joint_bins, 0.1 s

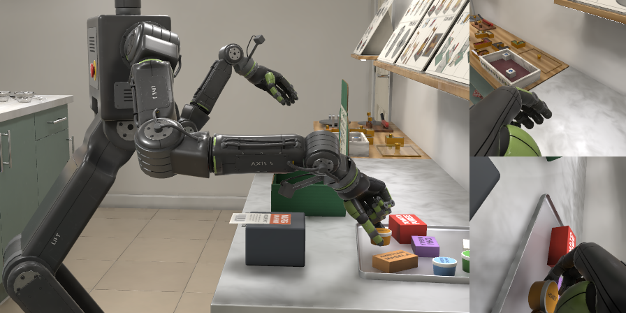R joints -18 54 27 84 89 -55 -95, 409 -575 40, 43 -33 -84, 61 79 0, 20, tips 15 22 124, 15 69 125, 6 44 71, -10 40 63, -21 39 56. L joints 30 14 15 112 22 -93 46, 559 301 230, 41 -53 -74, -79 -61 0, 62, tips 15 -9 125, 21 -85 126, 4 -86 125, -12 -86 122, -27 -88 109. Torso joints 435. Base. Camera -244 -1741 415, 29 94 -17, 96 -30 0

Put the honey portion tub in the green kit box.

123 131 135 138 127 124 137 13 128 128 128 128 127 128 128 128 127 128 128 127 128 128 128 128 128 128 128 128 128 128 164 128 128 128 128 128 128 128 128 128 128 128 128 128 128 128 128 128 128 128
